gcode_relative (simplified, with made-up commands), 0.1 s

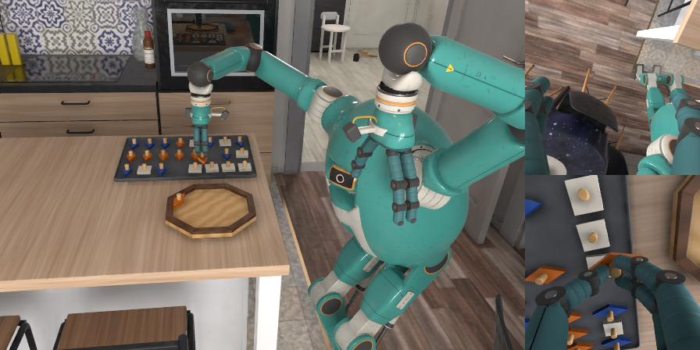R 475 -287 86, 1 5 -100, 31 95 5, 4, tips 0 -12 146, 12 9 147, -12 10 147. L 336 425 321, 0 0 -100, 0 -100 0, 126, tips 0 75 145, 12 -74 147, -12 -74 147. Base. Camera 752 968 702, -31 -82 -48, -94 34 3

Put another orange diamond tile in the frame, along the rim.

T1 G91 G1 X9.9 Y21.2 Z0.6 A-0.1 B0.0 C1.3 S0.1
